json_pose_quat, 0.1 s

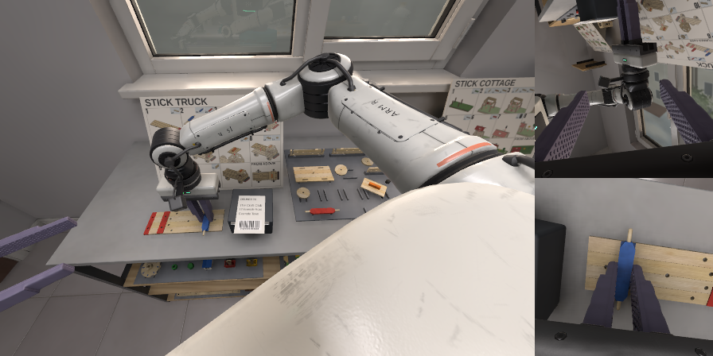R 455 -33 25, 0 0 -100, 50 87 0, 17. L 431 196 183, 0 -100 0, 100 0 0, 89. Base. Head -33 49. Camera 135 -43 499, 55 -36 -75, -55 -84 0
{"right": {"position": [0.455, -0.033, 0.025], "rotation": [0.001, -0.260, -0.966, -0.002], "gripper": 0.017}, "left": {"position": [0.431, 0.196, 0.183], "rotation": [0.498, 0.500, 0.502, -0.501], "gripper": 0.089}, "base": [0.000, 0.000, 0.000], "head": [-0.578, 0.850]}

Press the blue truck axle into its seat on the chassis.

{"right": {"position": [0.455, -0.033, 0.018], "gripper": 0.000}}
